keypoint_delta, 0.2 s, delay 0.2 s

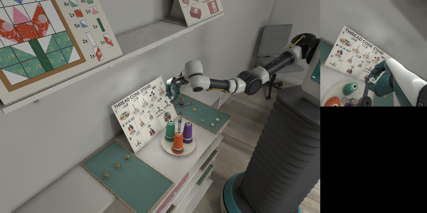R 70 628 906, 0 100 1, -67 0 75, 10, tips 15 32 124, 23 57 125, 6 59 125, -11 43 56, -22 42 51. Base. Camera 941, 1 61 80, 100 -1 0

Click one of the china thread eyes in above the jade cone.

R498508498493500509507500493t500508498i500497499m500496498r500500500l500500500 B500500500
